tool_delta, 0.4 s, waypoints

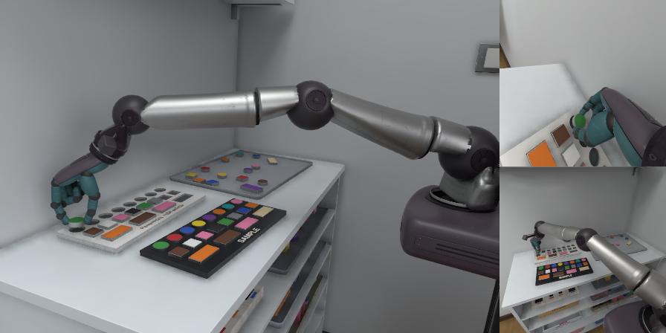R -330 325 730, 0 100 0, -99 0 -12, 14, tips 15 26 124, 16 66 125, 7 45 63, -10 42 56, -22 42 51. Base. Camera 362, 1 27 96, 100 -5 0

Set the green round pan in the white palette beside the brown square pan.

R501501509500500500499t500499500i500501500r500499500l501499501 B500500500
